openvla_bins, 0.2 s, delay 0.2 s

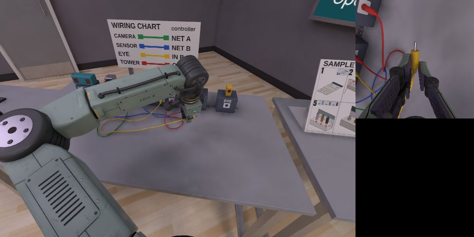R 40 -4 633, 2 45 89, 32 84 -43, 11. Base. Camera 504, 0 -76 -65

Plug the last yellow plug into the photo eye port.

165 122 140 112 107 80 0 128 128 128
